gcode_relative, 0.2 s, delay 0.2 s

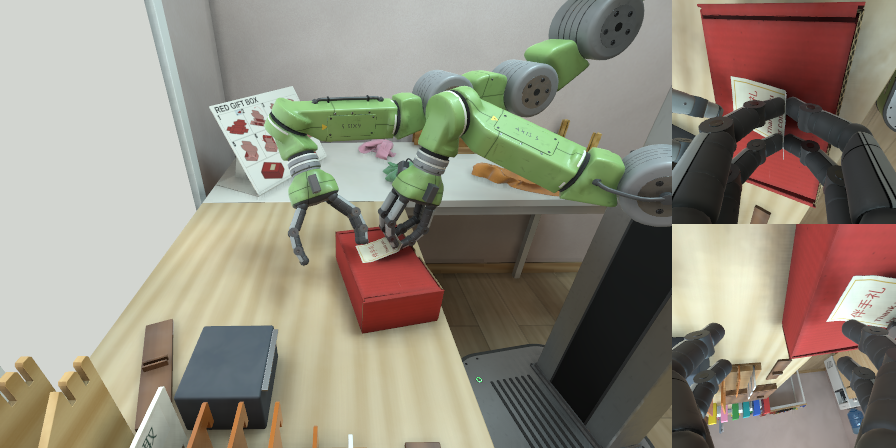R 634 -51 892, -23 55 -81, -97 -14 17, 100, tips 18 -58 147, 18 57 147, -18 58 147, -18 -58 146. L 502 -71 885, 34 3 -94, -94 -5 -34, 0, tips 19 6 146, 18 -5 146, -18 -6 146, -18 6 146. Base. Camera 718 470 1258, -15 -85 -51, -98 18 -1

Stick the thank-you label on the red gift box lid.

T1 G91 G1 X-0.8 Y0.2 Z-9.9 A0.0 B0.0 C0.0 S100.0
T2 G91 G1 X0.2 Y-0.4 Z0.2 A0.1 B0.2 C0.0 S0.5
